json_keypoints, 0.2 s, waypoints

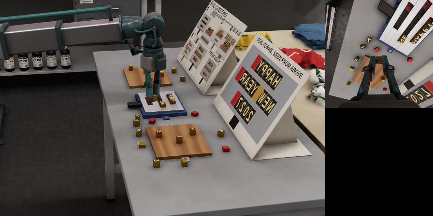R 808 -124 108, 0 -1 -100, 85 52 -1, 17. Base. Camera 482 -1742 808, 20 89 -42, 98 -21 2
{"arm": {"points": [808.7, -123.4, 228.3, 792.5, -133.9, 108.4, 824.1, -114.5, 108.2]}, "base": [0.0, 0.0, 0.000]}

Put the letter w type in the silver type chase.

{"arm": {"points": [843.0, -53.7, 224.3, 829.1, -55.7, 104.4, 855.9, -50.9, 104.3]}, "base": [0.0, 0.1, 0.000]}
